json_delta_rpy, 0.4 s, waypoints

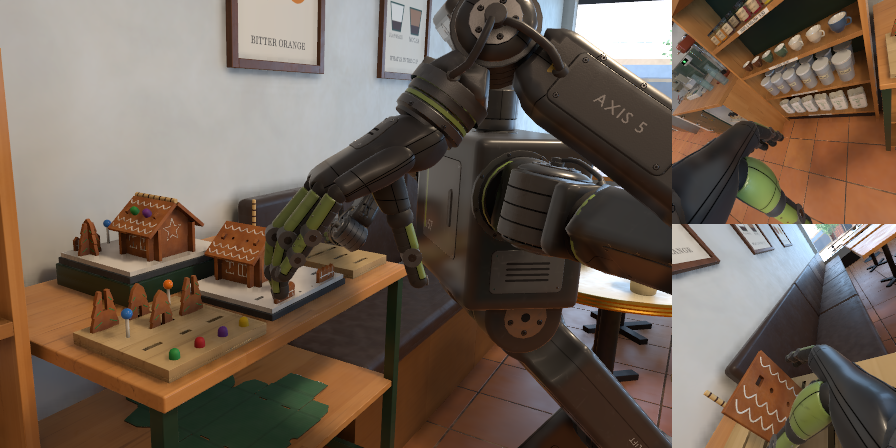R 243 -630 889, 73 -65 -22, -67 -75 0, 96, tips 5 -15 121, 22 110 122, 4 113 125, -10 43 56, -22 41 51. L 304 399 1085, 0 0 -100, -100 0 0, 96, tips 15 12 123, 21 -106 124, 4 -106 125, -13 -107 122, -28 -104 102. Base. Camera 382 860 1236, -14 -97 -22, -99 13 2

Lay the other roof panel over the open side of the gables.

{"right": {"position": {"x": 13.2, "y": -10.7, "z": 1.2}, "thumb": {"thumb_x": 0.0, "thumb_y": 0.0, "thumb_z": 0.1}, "index": {"index_x": 0.0, "index_y": 2.9, "index_z": -1.0}, "middle": {"middle_x": 0.0, "middle_y": -0.6, "middle_z": 0.4}, "ring": {"ring_x": -0.1, "ring_y": 0.2, "ring_z": -0.4}, "little": {"little_x": 0.7, "little_y": -0.8, "little_z": 0.7}}, "left": {"position": {"x": 0.1, "y": 0.0, "z": 0.0}, "rotation": {"roll": 0.0, "pitch": 0.1, "yaw": 0.0}}, "base": {"forward": 0.2, "left": -0.1, "turn_left": 0.0}}
